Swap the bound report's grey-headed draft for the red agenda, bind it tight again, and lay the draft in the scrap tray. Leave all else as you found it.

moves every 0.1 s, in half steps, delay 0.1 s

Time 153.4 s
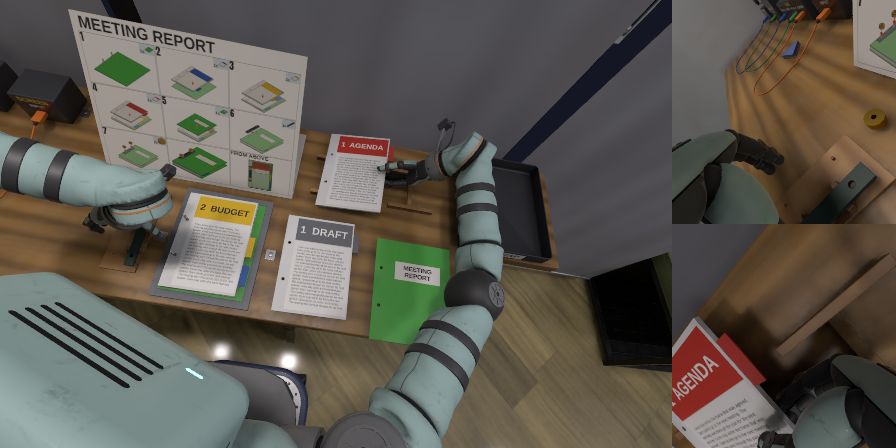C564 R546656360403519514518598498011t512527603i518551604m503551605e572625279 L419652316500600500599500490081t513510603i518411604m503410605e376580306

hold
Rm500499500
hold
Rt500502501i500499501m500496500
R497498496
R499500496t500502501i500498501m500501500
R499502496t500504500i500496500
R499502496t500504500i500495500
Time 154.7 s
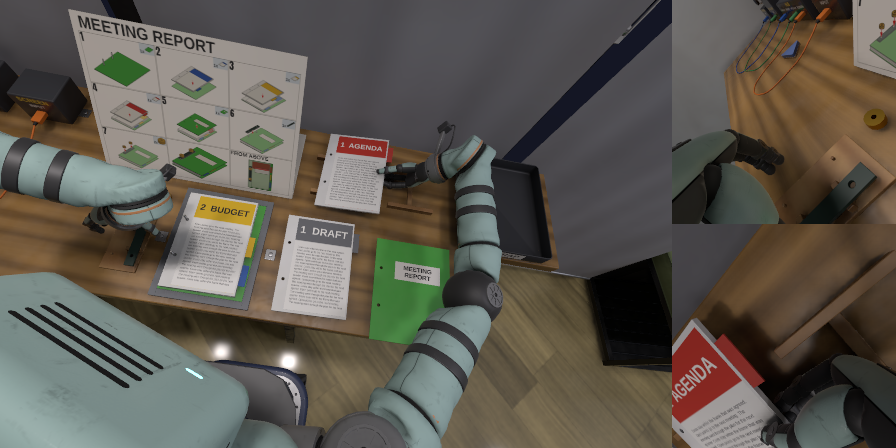C564 R547658360403517514517599498003t513534604i518549606m503551605e571626279 L419652316500600500599500490081t513510603i518411604m503410605e376580306

Rt504530481i498476487m501490495
Rt504531481i497475486m501490495
hold
R497492496t505530482
R497484496501500506500
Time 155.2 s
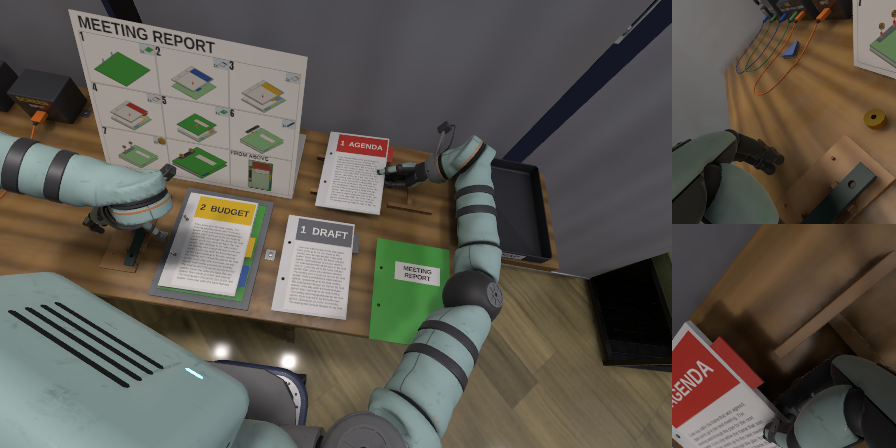C564 R547658360403517515517598498000t512536603i518547606m504548604e571626279 L419652316500600500599500490081t513510603i518411604m503410605e376580306

R499476496502500512500
R499468496503500518500
R497464496503500520500
R497470496503500516500
R497478496502500512500
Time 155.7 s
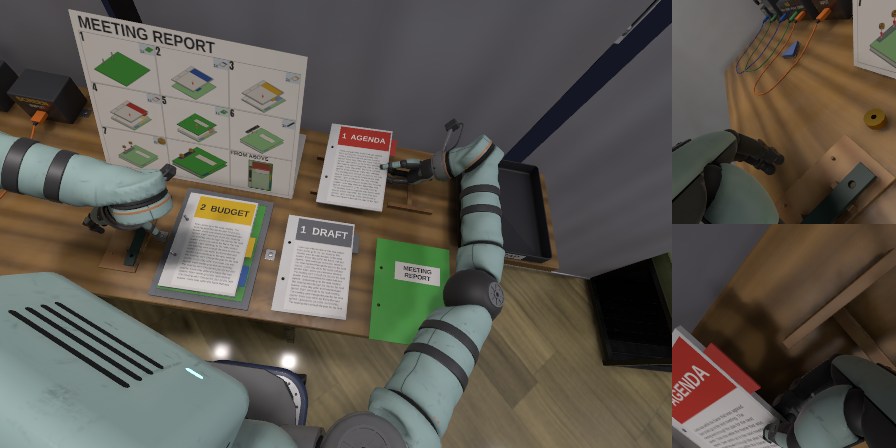C564 R547652360401506515506600499000t512535604i518546606m504548604e571625280 L419652316500600500599500490081t513510603i518411604m503410605e376580306

hold
hold
hold
R497494494
hold
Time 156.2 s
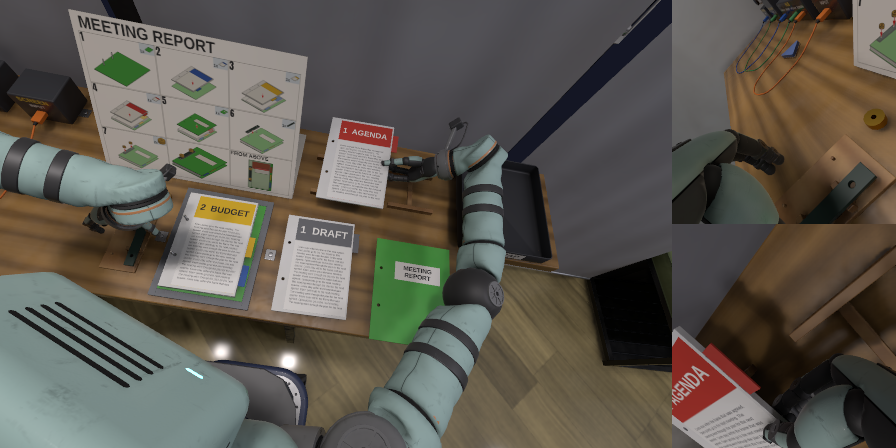C564 R547649360401500515500600500000t512535604i518546606m504548604e571624280 L419652316500600500599500490081t513510603i518411604m503410605e376580306

R496496487
R494496475
R491494455
R489490433e542534436
R488490417500498500500
